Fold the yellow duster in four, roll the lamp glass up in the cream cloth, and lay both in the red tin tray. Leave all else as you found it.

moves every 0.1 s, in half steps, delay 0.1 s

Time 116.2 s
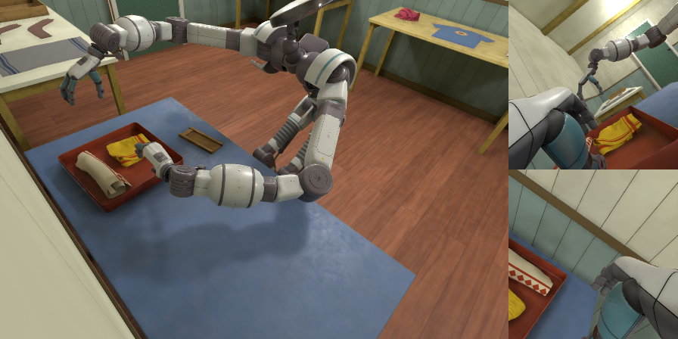C545 R339670516488598487434483427095t521500653i530616655m506616654e412644643 L416695452450574545555567450048t522477653i530408654m506408655e564686425

hold
hold
hold
R512506492502496499500t500496500i500504500m500504500 L501492498498500499500t500504500i500496500m500496500
R526514482503492497500t500493500i500507500m500508500 L505482496497500497500t500507500i500493500m500493500
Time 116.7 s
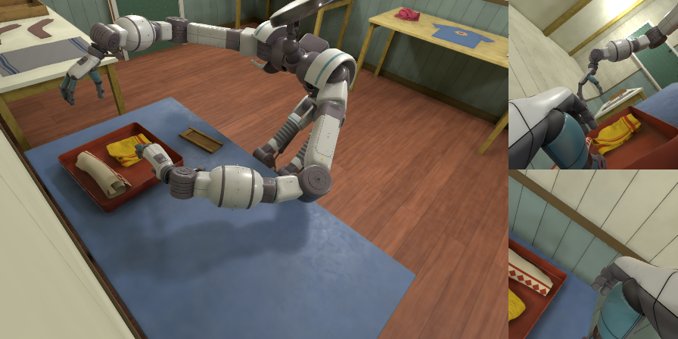C545 R339670516488598487434482427095t521500653i530616655m506616654e412644643 L416697452450573546554568451048t522477653i530408654m506408655e564688426

R547524468505486496500t500491499i500508500m500510500 L509468493495500495500t500510500i500490500m500490500e506464484
R564534455505480496500t500490498i500509499m500511500 L511458488491500492500t500511500i500489500m500489500e507452481
R576540447507476496500 L518446482491500490500t500512500i500489500m500489500e509442479
R580542446507474496500t500496499i500504499 L525442478490500488500t500511500i500489500m500489500
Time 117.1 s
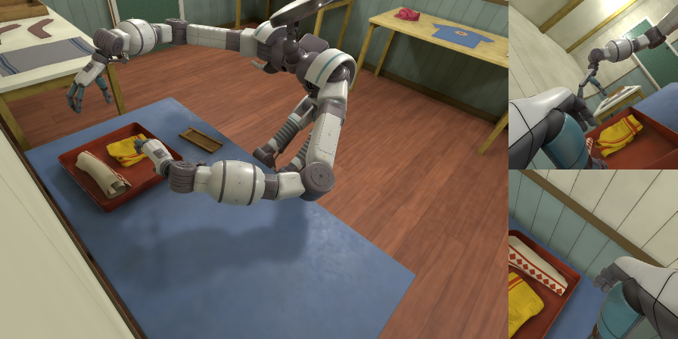C545 R349675510491599489441486420115t521490653i530626654m505626654e412646640 L417691450453577543557564448068t521486653i530397655m506397655e565681423

R580544446509474495500 L533438470488500489500m500493500
R582542445509474493500e493510462 L539438462488500489500
R578542447507476494500e493506462 L543440461490500488500
R575544448507478494500 L543446463490500488500
